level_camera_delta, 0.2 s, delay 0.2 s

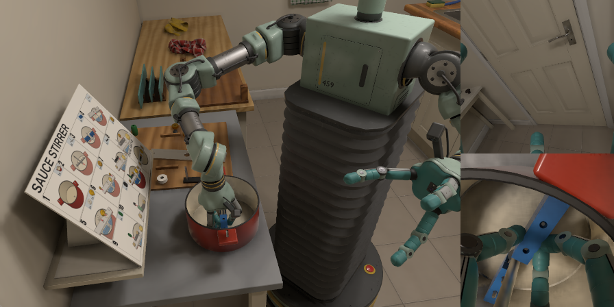R -51 733 621, 7 100 1, -99 7 -9, 13, tips 0 -22 146, 6 8 142, -6 9 142. L 229 394 344, -88 7 -47, -47 -7 88, 142, tips 0 82 147, 71 -41 147, -71 -41 147. Base. Camera 788, -2 62 79, 100 3 0

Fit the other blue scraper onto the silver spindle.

R500511500500500500487t500518492i490489492m509490493 L500500500500500500500 B500500500
